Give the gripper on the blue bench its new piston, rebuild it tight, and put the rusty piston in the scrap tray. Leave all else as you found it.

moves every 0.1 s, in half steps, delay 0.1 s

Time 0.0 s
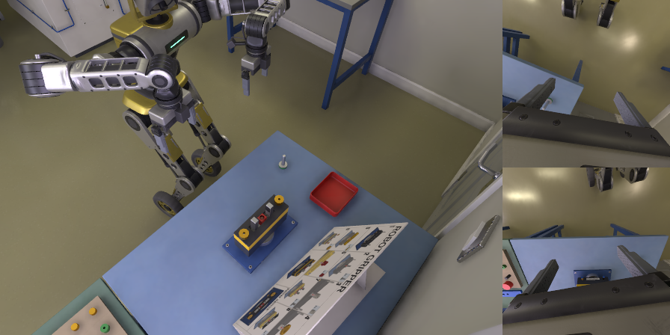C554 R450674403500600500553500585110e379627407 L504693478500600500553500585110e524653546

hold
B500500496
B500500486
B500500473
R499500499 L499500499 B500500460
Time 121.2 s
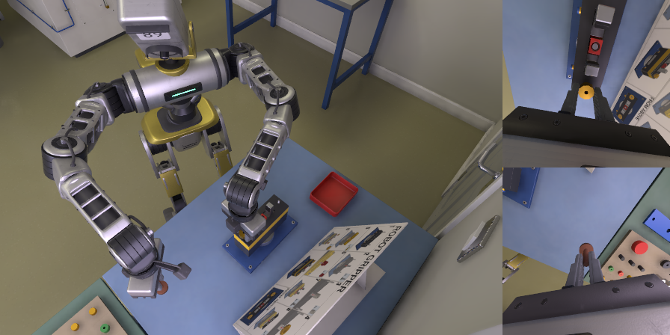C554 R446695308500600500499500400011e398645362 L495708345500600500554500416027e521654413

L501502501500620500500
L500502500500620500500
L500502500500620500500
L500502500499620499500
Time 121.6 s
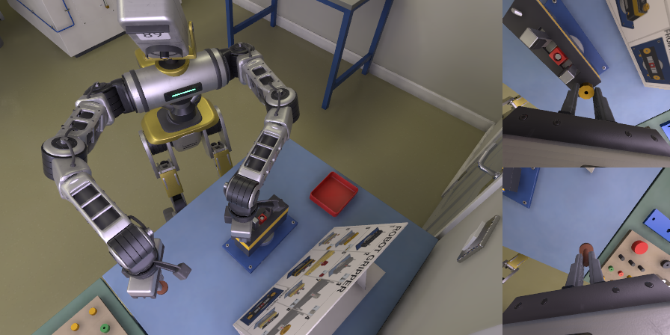C554 R446695308500600500499500400011e398645362 L495708345500600500479500402027e521656413

L500502500499620499500
L500502500500620500500
L500502500500620500500
L500502500500620500500
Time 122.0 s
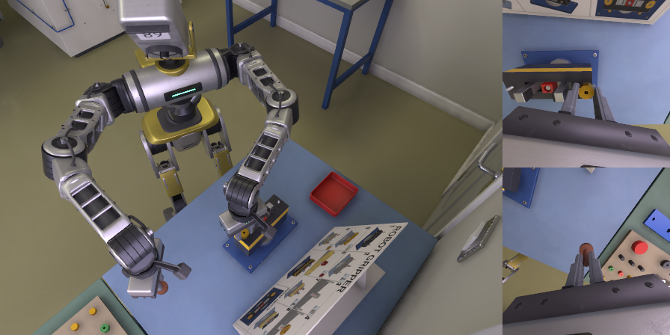C554 R446695308500600500499500400011e398645362 L495709345500600500410500456027e521657412

L500502500500620500500
L500502500500620500500
L500502500500620500500
L500502500500620500500
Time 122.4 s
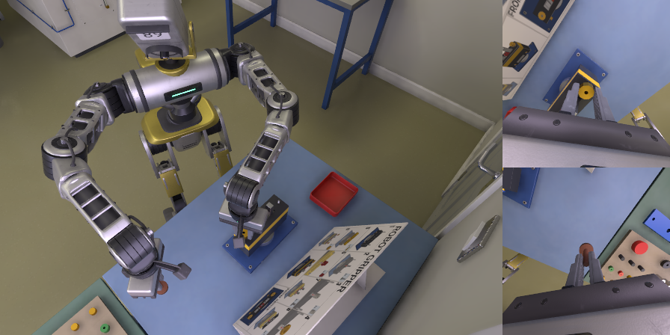C554 R446695308500600500499500400011e398645362 L495709345500600500409500542027e521658412

L500502500500620500500
L500502500500620500500
L500502500500620500500
L500502500500620500500
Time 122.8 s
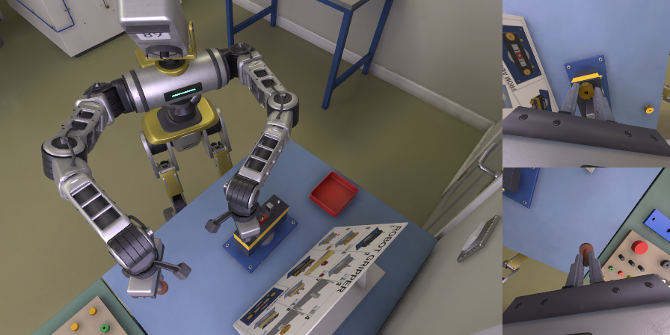C554 R446695308500600500499500400011e398645362 L495709345500600500477500597027e522659412

L500502500500620500500
L500502500500620500500
L500502500500620500500
L500502500500620500500
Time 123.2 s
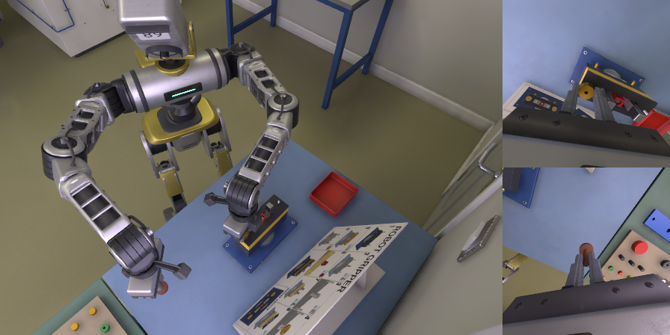C554 R446695308500600500499500400011e398645362 L495709345500600500561500579027e522660412

L500502500500620500500
L500502500500620500500
L500502500500612500500
L500502500500570500500
